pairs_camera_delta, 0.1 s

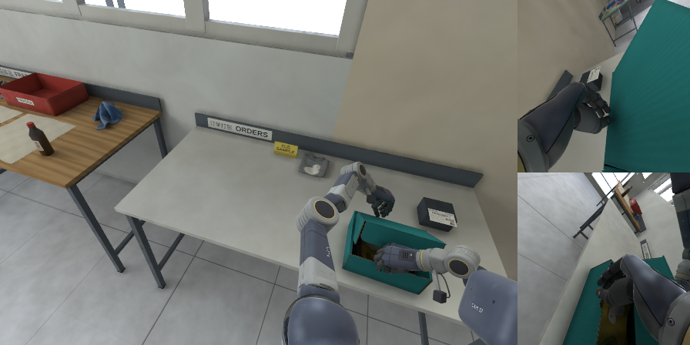R 414 320 878, -4 57 82, -90 -37 21, 3, tips 15 38 124, 21 56 126, 4 56 126, -12 57 122, -33 54 109. L 474 161 1029, 14 79 59, -99 13 6, 4, tips 15 -37 125, 21 -56 126, 4 -56 125, -13 -56 122, -27 -59 109. Base. Camera 923, 4 -75 -66

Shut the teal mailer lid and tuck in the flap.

R: position x=+0 y=+3 z=-2 rotation rx=+1.1 ry=+0.2 rz=-0.1 grip=+1 thumb thumb_x=+0 thumb_y=+0 thumb_z=+0 index index_x=+0 index_y=+0 index_z=+0 middle middle_x=+0 middle_y=+0 middle_z=+0 ring ring_x=+0 ring_y=+1 ring_z=+0 little little_x=-4 little_y=-2 little_z=-1 | L: position x=+0 y=+3 z=+1 rotation rx=-0.2 ry=+0.0 rz=+0.2 grip=+4 thumb thumb_x=+3 thumb_y=+4 thumb_z=+1 index index_x=+0 index_y=+0 index_z=+0 middle middle_x=+0 middle_y=+0 middle_z=-1 ring ring_x=+0 ring_y=+0 ring_z=+0 little little_x=+0 little_y=+0 little_z=+0 | base forward=+0 left=+0 turn_left=+0.0
